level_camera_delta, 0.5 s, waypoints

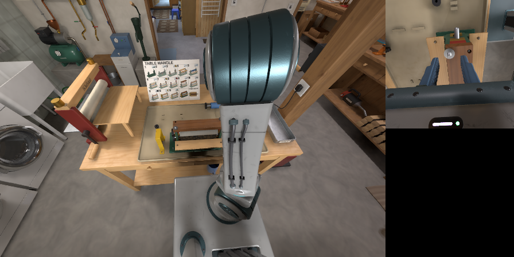R 157 494 457, 0 100 1, 7 1 -100, 38. Base. Camera 741, 0 81 59, 100 0 0

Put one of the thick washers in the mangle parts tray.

R498542502500499500500
